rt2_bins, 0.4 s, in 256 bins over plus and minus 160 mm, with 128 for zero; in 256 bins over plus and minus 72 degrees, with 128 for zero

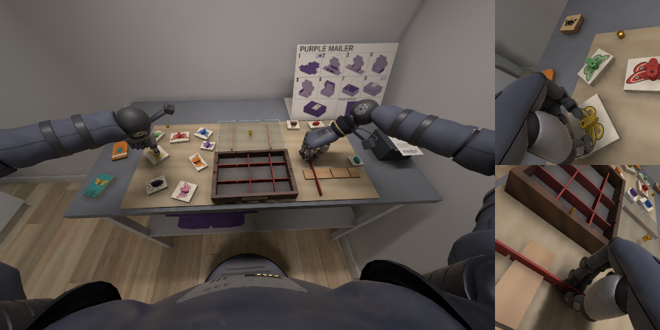R 494 -267 26, 0 0 -100, 2 100 0, 2, tips 15 37 124, 24 54 126, 6 55 126, -10 41 66, -21 39 60. L 548 315 60, -1 -1 -100, -71 -70 1, 14, tips 15 -26 124, 15 -66 126, 6 -44 74, -10 -40 66, -21 -39 60. Base. Camera 123 -5 523, 58 -4 -81, -6 -100 0

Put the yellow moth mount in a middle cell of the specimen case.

0 128 128 128 128 128 128 255 129 137 124 126 124 126 128 124 126 128 128 127 128 128 127 132 134 126 128 128 128 218 128 128 128 128 128 128 128 128 128 128 128 128 128 128 128 128 128 128
